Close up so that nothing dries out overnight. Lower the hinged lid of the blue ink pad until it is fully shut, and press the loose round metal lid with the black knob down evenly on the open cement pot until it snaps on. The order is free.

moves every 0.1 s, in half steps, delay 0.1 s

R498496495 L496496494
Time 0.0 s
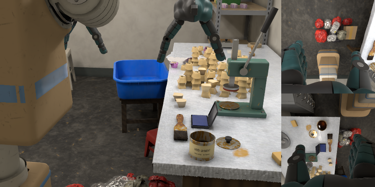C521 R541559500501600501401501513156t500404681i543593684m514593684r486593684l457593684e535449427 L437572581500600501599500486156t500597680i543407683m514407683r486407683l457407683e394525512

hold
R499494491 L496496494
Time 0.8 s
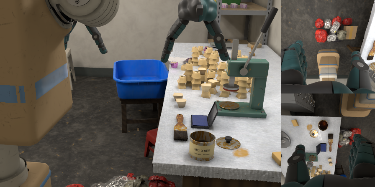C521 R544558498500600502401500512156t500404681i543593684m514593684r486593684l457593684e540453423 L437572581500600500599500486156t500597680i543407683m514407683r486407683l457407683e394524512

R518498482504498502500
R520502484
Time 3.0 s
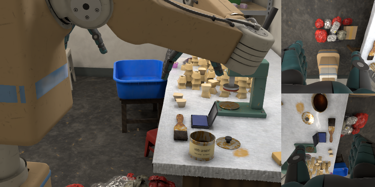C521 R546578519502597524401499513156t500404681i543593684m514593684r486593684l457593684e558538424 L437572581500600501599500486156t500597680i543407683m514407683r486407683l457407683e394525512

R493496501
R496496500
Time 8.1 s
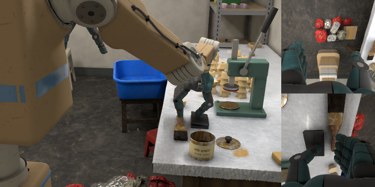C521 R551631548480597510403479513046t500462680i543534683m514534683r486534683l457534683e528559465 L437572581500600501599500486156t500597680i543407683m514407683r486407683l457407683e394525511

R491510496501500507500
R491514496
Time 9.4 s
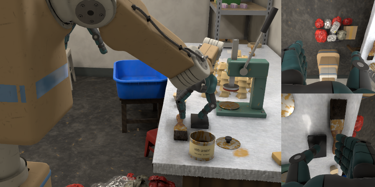C521 R554629541481598508403480513050t500459681i543535683m514535683r486535683l457535683e533560458 L438572582500600500599500486156t500597680i543407683m514407683r486407683l457407683e394525511

R551486419494500489500t500502499
R551492419494500489500
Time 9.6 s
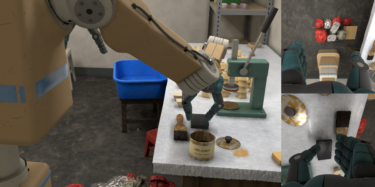C521 R560627533485599507402484514050t500459681i543536683m514536683r486536683l457536683e537561451 L438572581500600501599500486156t500597680i543407683m514407683r486407683l457407683e394525511

R551496419496500490500
R551500419496500490500
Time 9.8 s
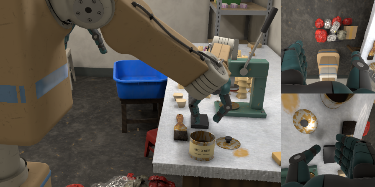C521 R566626524490599505402489514049t500461681i543536683m514536683r486536683l457536683e541561443 L437572581500600500599500486156t500597680i543407683m514407683r486407683l457407683e394525511

R548504427496500490500
R541508437495500491500
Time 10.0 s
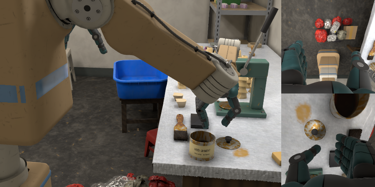C521 R572627515494600504401493514049t500461680i543536683m514536683r486536683l457536683e544560435 L437572581500600500599500486156t500597680i543407683m514407683r486407683l457407683e394525512

R529512451494500493500
R518514466496500494500
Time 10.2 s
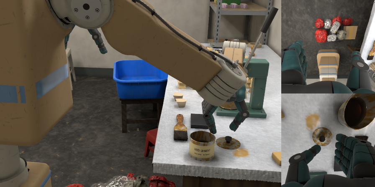C521 R578629507498600501401498514049t500461680i543536683m514536683r486536683l457536683e547559428 L437572581500600500599500486156t500597680i543407683m514407683r486407683l457407683e394525512

R510510482
R502502490
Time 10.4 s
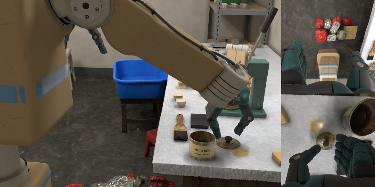C521 R579631504500600500401500514049t500461680i543536683m514536683r486536683l457536683e547559427 L437572581500600500599500486156t500597680i543407683m514407683r486407683l457407683e394525512

hold
hold
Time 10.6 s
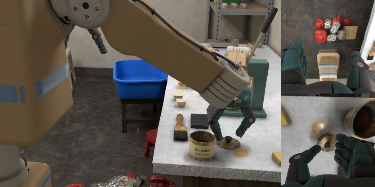C521 R580631503500600500401500514049t500461680i543536683m514536683r486536683l457536683e547559426 L437572581500600500599500486156t500597680i543407683m514407683r486407683l457407683e394525512

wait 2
R498496499
R497496501
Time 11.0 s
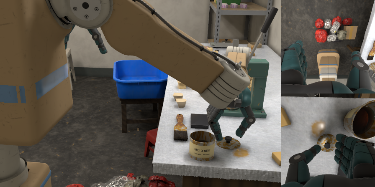C521 R580631503500600500401500514049t500461680i543536683m514536683r486536683l457536683e547559426 L437572581500600501599500486156t500597680i543407683m514407683r486407683l457407683e394525512

hold
hold
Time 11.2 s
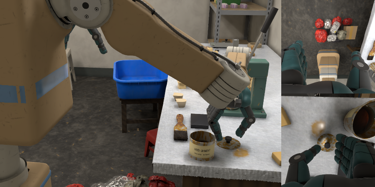C521 R580631504500600500401500514049t500461680i543536683m514536683r486536683l457536683e547559427 L437572581500600501599500486156t500597680i543407683m514407683r486407683l457407683e394525512

R500506496501502498500t500501500i500499500m500499500r500499500l500499500
R500518494t500505500i500495500m500495500r500495500l500495500
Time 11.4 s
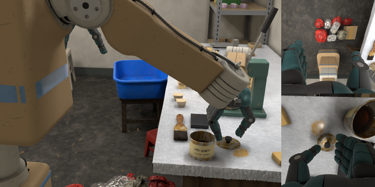C521 R580631504500600500401500514049t500461680i543536683m514536683r486536683l457536683e547559427 L437572581500600501599500486156t500597680i543407683m514407683r486407683l457407683e394525512

R500522494
R500518496t500505500i500495500m500495500r500495500l500495500
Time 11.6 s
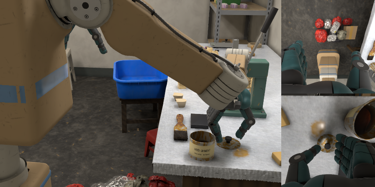C521 R580634503500600500401500515047t500462680i543535683m514535683r486535683l457535683e546560427 L437572581500600501599500486156t500597680i543407683m514407683r486407683l457407683e394525512

R498510499t500505500i500495500m500495500r500495500l500495500
R498506499t500505500i500495500m500495500r500495500l500495500
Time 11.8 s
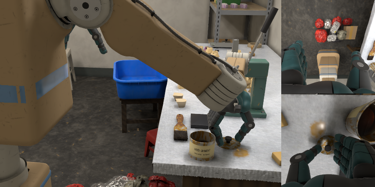C521 R580637503500600500401500514040t500465680i543531683m514531683r486531683l457531683e545562427 L437572581500600501599500486156t500597680i543407683m514407683r486407683l457407683e394525512

Rt500505500i500496500m500496500r500496500l500496500
Rt500505500i500496500m500496500r500496500l500496500
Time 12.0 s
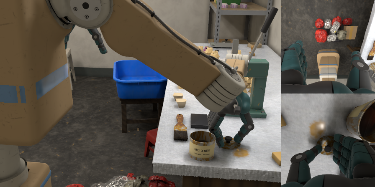C521 R580637503500600500401500515035t500467680i543528683m514528683r486528683l457528683e545562427 L437572581500600501599500486156t500597680i543407683m514407683r486407683l457407683e394525512

R497496497t500505500i500496500m500496500r500496500l500496500
Rt500505500i500496500m500496500r500496500l500496500
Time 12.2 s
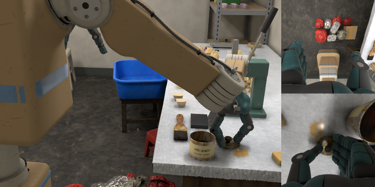C521 R580637503501600500401500514031t500469680i543526683m514526683r486526683l457526683e545562427 L437572581500600501599500486156t500597680i543407683m514407683r486407683l457407683e394525512

Rt500505500i500496500m500496500r500496500l500496500
Rt500505500i500496500m500496500r500496500l500496500
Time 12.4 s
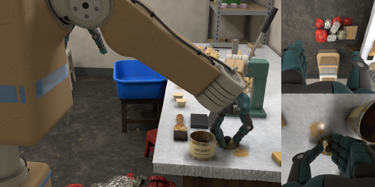C521 R580637503501600500401501514026t500471680i543524683m514524683r486524683l457524683e545562427 L437572581500600501599500486156t500597680i543407683m514407683r486407683l457407683e394525512

Rt500505500i500496500m500496500r500496500l500496500
Rt500505500i500496500m500496500r500499500l500496500
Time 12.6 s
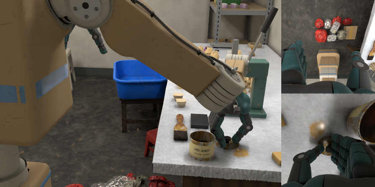C521 R580637503501600500401501514022t500474680i543522683m514522683r486522683l457522683e545562427 L437572581500600501599500486156t500597680i543407683m514407683r486407683l457407683e394525512

Rt500505500i500496500m500496500r500501500l500496500
Rt500502500i500495500m500495500l500495500
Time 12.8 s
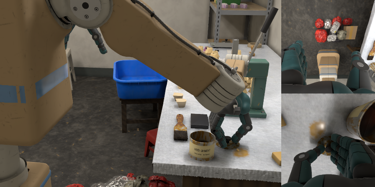C521 R580637503501600500401500514018t500476680i543520683m514520683r486520683l457520683e545562427 L437572581500600500599500486156t500597680i543407683m514407683r486407683l457407683e394525512

Rt500500499
Ri500495500m500495500l500495500
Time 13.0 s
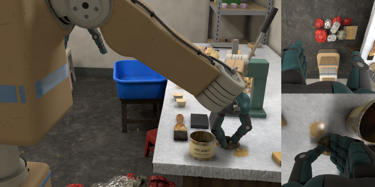C521 R580637503501600500401501514016t500477681i543519684m514519684r486519684l457519684e545562427 L437572581500600501599500486156t500597680i543407683m514407683r486407683l457407683e394525512

R499494497i500495500m500495500l500495500
R499482497t500510497i500496499m500496499r500497499l500496499
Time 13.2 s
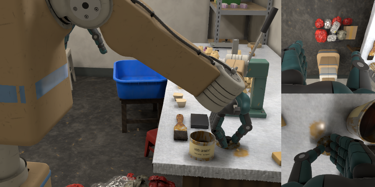C521 R580637503500600500401500514016t500475680i543517684m514517684r486518684l457517684e545562427 L437572581500600500599500486156t500597680i543407683m514407683r486407683l457407683e394525512

R497466497t500520493i500493497m500493497r500494497l500493497
R493450495t500527489i500490496m500490496r500491496l500490496
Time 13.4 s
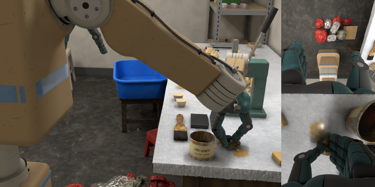C521 R580635503500600500401500514015t500476680i543517684m514517684r486517684l457517684e545561427 L438572581500600500599500486156t500597680i543407683m514407683r486407683l457407683e394525512

R490436492r500490496
R484424487m500490496
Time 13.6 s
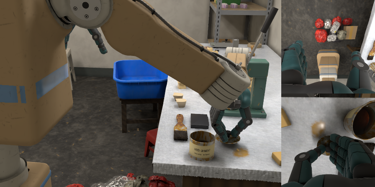C521 R579630503501600500401501515012t500478680i543517683m514517683r486517683l457517683e547559425 L437572581500600500599500486156t500597680i543407683m514407683r486407683l457407683e394525512

R474418480499500502500
R457426467
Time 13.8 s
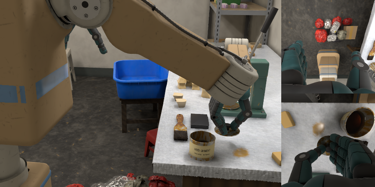C521 R577621501501600501401501515012t500479680i543517683m514517683r486517683l457517683e550555422 L437572581500600500599500486156t500597680i543407683m514407683r486407683l457407683e394525512

R444442457
R432462450
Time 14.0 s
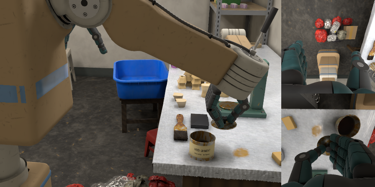C521 R572614498501600500401501514012t500479680i543517683m514517683r486517683l457517683e553550417 L437572581500600500599500486156t500597680i543407683m514407683r486407683l457407683e394525512

R428480448
R435494453
